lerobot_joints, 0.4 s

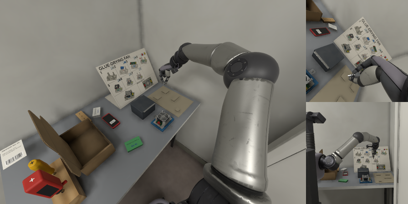R joints 146 35 0 69 -2 -47 -51, 581 -347 228, -2 -1 -100, 91 40 -2, 0, tips 12 30 105, 13 48 105, 6 37 61, -8 34 54. Torso joints 718. Base. Head -27 44. Camera 124 -40 595, 64 -33 -70, -46 -89 0
{"j1.pos": 145.7, "j2.pos": 34.8, "j3.pos": 0.1, "j4.pos": 68.6, "j5.pos": -1.7, "j6.pos": -47.4, "j7.pos": -50.5, "grip.pos": 0, "thumb_x.pos": 12.4, "thumb_y.pos": 29.5, "thumb_z.pos": 104.7, "index_x.pos": 13.3, "index_y.pos": 48.3, "index_z.pos": 105.4, "middle_x.pos": 5.6, "middle_y.pos": 36.6, "middle_z.pos": 60.6, "ring_x.pos": -8.3, "ring_y.pos": 33.9, "ring_z.pos": 54.3, "t1.pos": 718.1, "forward.pos": 0.0, "left.pos": 0.0, "turn_left.pos": 0.0, "pan.pos": -27.3, "tilt.pos": 44.1}

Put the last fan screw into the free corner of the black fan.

{"j1.pos": 144.1, "j2.pos": 44.3, "j3.pos": 7.6, "j4.pos": 74.5, "j5.pos": -7.0, "j6.pos": -57.8, "j7.pos": -76.0, "grip.pos": 1, "thumb_x.pos": 12.6, "thumb_y.pos": 32.1, "thumb_z.pos": 104.1, "index_x.pos": 13.3, "index_y.pos": 45.5, "index_z.pos": 105.0, "middle_x.pos": 5.5, "middle_y.pos": 36.5, "middle_z.pos": 60.4, "ring_x.pos": -8.3, "ring_y.pos": 33.9, "ring_z.pos": 54.2, "t1.pos": 718.1, "forward.pos": 0.0, "left.pos": 0.0, "turn_left.pos": 0.0, "pan.pos": -27.3, "tilt.pos": 44.1}
